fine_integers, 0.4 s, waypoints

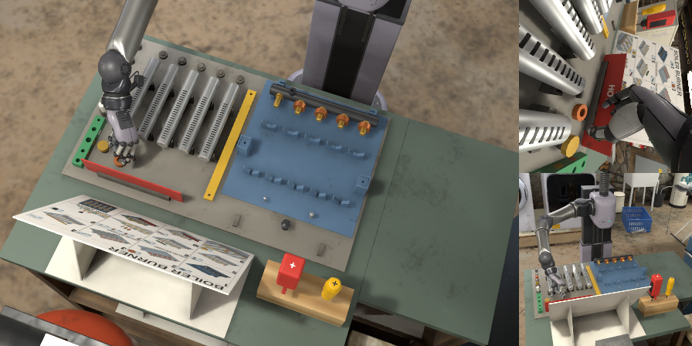R 610 -405 60, 44 -30 -85, 57 82 0, 26, tips 13 12 105, 12 66 106, 5 36 62, -9 34 55. Base. Camera 1071 61 1344, -37 -11 -92, -33 94 3
61025,-40502,5989,7804,24788,-2204,2633,1269,1235,10452,1242,6613,10583,513,3644,6222,-869,3352,5535,0,0,0

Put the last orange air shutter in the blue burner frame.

60908,-40537,2109,7804,24790,-2199,2630,1278,1242,10451,1239,6630,10584,482,3660,6150,-871,3352,5545,0,-1,0
